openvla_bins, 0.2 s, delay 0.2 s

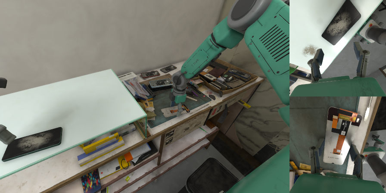R 179 77 766, 1 78 63, 28 60 -75, 69. L -390 100 341, 1 75 66, 97 17 -20, 82. Base. Head -30 40. Camera 527, 0 -76 -65

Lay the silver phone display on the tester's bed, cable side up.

128 121 123 128 128 128 140 128 128 128 128 128 128 181 128 128 128 128 128
